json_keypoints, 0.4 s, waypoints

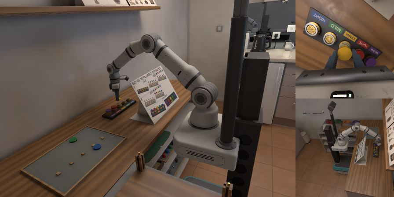R 696 -69 93, 0 0 -100, -56 83 1, 40. Base. Camera -135 900 625, 47 -79 -40, -87 -48 -8
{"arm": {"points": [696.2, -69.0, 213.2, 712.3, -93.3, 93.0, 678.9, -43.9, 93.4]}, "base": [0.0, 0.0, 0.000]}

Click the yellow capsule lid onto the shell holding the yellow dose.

{"arm": {"points": [695.2, -67.3, 191.2, 708.5, -87.4, 71.1, 680.8, -46.3, 71.4]}}
